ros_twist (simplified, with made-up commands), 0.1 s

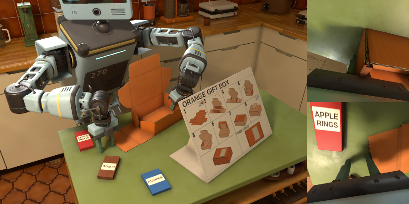R 525 -274 12, 0 -1 -100, -6 100 -1, 45. L 490 129 19, -44 -3 -90, 6 -100 0, 10. Base. Camera 1363 -688 762, -67 53 -51, 63 77 -2

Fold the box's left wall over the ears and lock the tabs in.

right_twist: {linear: {x: 0.021, y: 0.037, z: 0.017}, angular: {x: -0.02, y: 0.05, z: 0.13}}
right_gripper: {position: 0.045}
left_twist: {linear: {x: 0.000, y: 0.000, z: 0.000}, angular: {x: 0.00, y: 0.00, z: 0.00}}
left_gripper: {position: 0.008}
cmd_vel: {linear: {x: 0.000, y: 0.000}, angular: {z: 0.00}}
